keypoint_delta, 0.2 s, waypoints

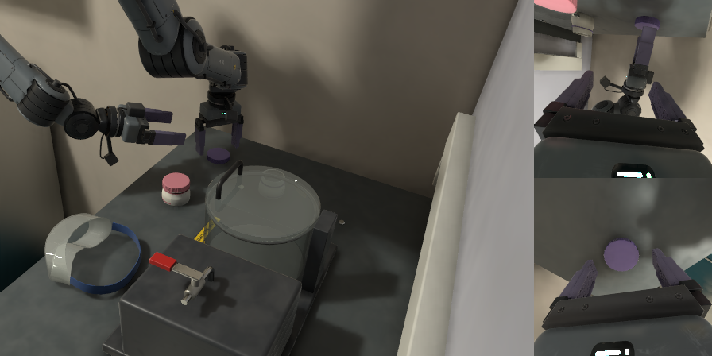R -52 676 1096, 0 100 -1, -86 0 -52, 94. L -154 579 997, 88 24 42, -43 0 90, 94. Base. Camera 714, 7 57 82, 99 -12 0

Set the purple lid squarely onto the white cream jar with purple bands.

R502515500493501495507501504 L499500500 B500500500
